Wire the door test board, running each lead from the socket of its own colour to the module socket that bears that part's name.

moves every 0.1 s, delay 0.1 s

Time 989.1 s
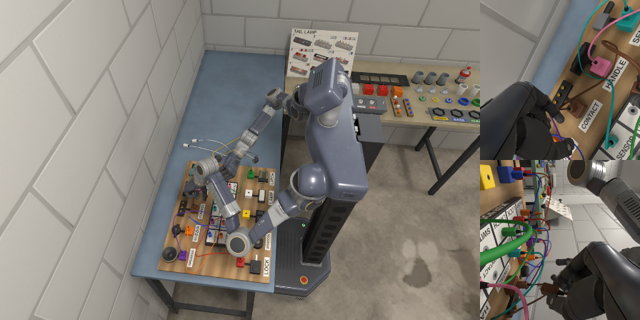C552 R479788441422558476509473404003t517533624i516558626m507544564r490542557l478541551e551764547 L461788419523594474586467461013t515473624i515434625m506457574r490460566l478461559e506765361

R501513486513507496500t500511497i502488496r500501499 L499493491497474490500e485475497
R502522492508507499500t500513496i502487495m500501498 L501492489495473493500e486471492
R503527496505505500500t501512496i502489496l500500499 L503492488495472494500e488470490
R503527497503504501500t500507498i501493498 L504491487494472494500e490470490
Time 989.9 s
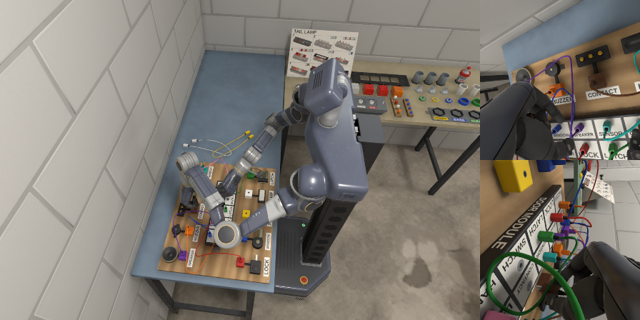C552 R479803435424565503492496400003t516533624i516558626m507544564r490542557l478541552e551783528 L463781411558581500575446539013t515473624i515434625m506457574r490460566l478461559e495742357

L504494489494472494500e496470496
L505495491493472494500e498473497
L507499493493472494500e497478501
L507502496492473494500e499482501
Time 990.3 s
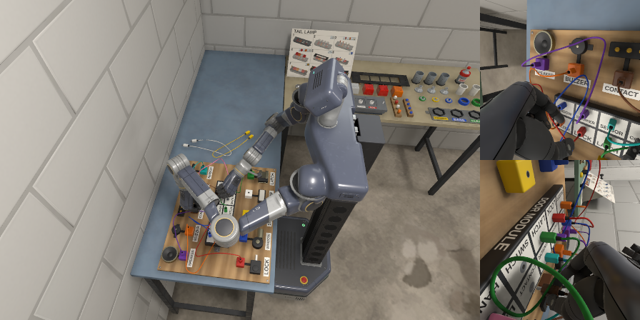C552 R479804434424565503492496400003t515533624i516557626m507544565r490542558l478541552e551783528 L464778407562577517550445567013t515473624i515434625m506457574r490460566l478461559e494729354

L507504497492473494500e498485503
L508504498492472495500e498490502
Re500498500 L508504498491472495500e499493502
Re499500499 L509504497491473494500e499492502
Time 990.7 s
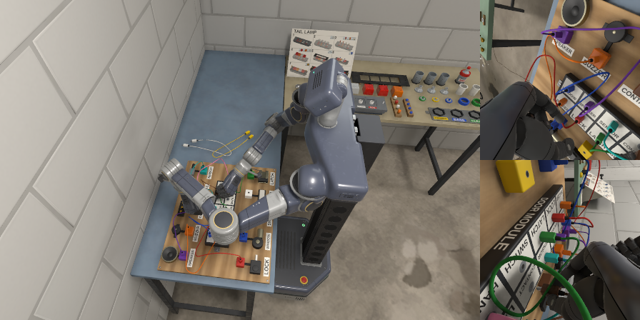C552 R479804434424565503492496400003t515533624i516557626m507544565r490542558l478541552e551783528 L467780405556575536506453588013t515473624i515434625m506457574r490460566l478461559e493722355

L509504498492473494500e501486500
L509504498492473495500e501480501
L509504498492473495500e501479502
L508503498492473494500e502486500
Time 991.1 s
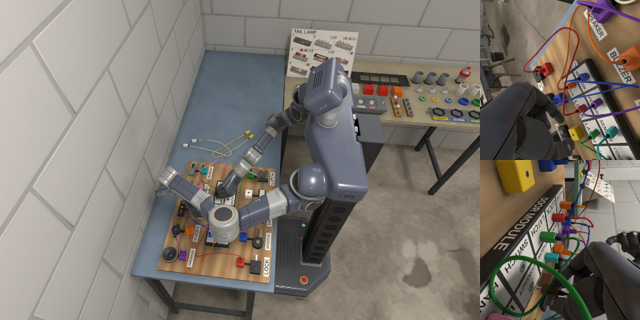C552 R479804434424565503492496400003t515533624i516557626m507544565r490542558l478541552e552783528 L470782405545576547465466587013t515473624i515434625m506457574r490460566l478461559e494715355

L508503498492474494500e503497495
L508503499493476495500e504504491
L507503499495482497500e503502493
L505501499497488498500e502502495
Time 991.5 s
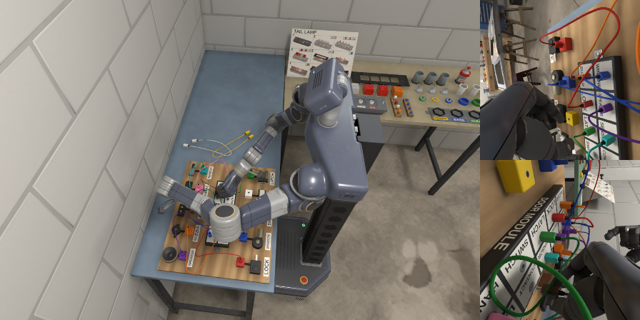C552 R479804434424565503492496400003t515533624i516557626m507544565r490542558l478541552e552783528 L473784404531579553431480569013t515473624i515434625m506457574r490460566l478461559e495712352

L503500500498494499500
hold
R501500501
hold
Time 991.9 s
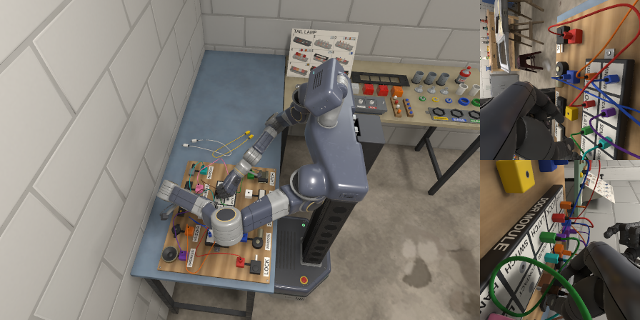C552 R479804434424565503492496400003t515533624i516557626m507544565r490542558l478541552e552783528 L473784404526580554423484561013t515473624i515434625m506457574r490460566l478461559e496712351

hold
hold
hold
R502499501 L502499501
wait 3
